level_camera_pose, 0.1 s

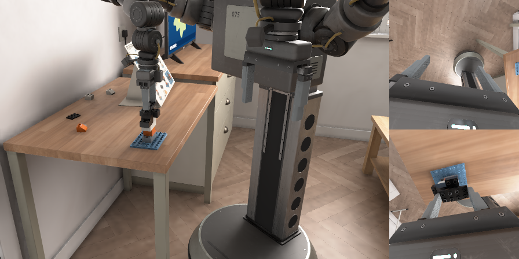R -144 380 1100, 1 100 0, 19 0 98, 63. L 148 209 609, 0 100 0, -62 0 78, 110. Base. Camera 516, 1 40 92, 100 -2 0
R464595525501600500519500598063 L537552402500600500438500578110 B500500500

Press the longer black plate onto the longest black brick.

R464596525501600500519500598053
